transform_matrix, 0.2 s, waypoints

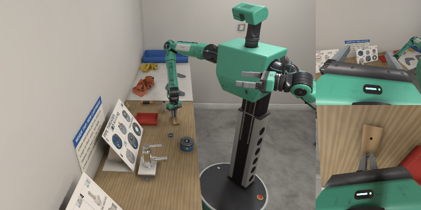R 260 -429 883, 0 1 -100, 99 -16 0, 10. L 482 241 1491, 42 -91 -7, -91 -41 -7, 110. Base. Camera 1274 736 1899, -51 -69 -51, -79 61 -4
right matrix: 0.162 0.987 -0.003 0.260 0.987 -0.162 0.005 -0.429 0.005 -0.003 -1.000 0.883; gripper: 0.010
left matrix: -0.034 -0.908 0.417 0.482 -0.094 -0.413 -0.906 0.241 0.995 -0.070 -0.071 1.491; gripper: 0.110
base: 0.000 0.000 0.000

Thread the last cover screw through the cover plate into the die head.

right matrix: 0.110 0.994 0.008 0.261 0.994 -0.110 -0.010 -0.429 -0.009 0.009 -1.000 0.905; gripper: 0.000
left matrix: -0.035 -0.908 0.417 0.482 -0.093 -0.413 -0.906 0.241 0.995 -0.071 -0.070 1.491
